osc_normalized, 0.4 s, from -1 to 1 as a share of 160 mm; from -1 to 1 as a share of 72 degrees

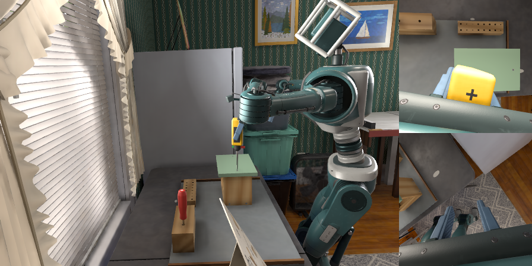R 365 -361 1019, 26 25 -93, 5 -97 -25, 44. L 379 205 1062, 37 8 -92, 20 -98 0, 42. Base. Camera 17 1295 1351, 43 -87 -23, -90 -43 -4

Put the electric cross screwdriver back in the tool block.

[0.000, 0.000, 0.000, 0.000, 0.000, 0.000, 0.20, 0.189, 0.449, 0.125, 0.001, 0.003, 0.057, 0.42, 0.000, 0.000, 0.000]
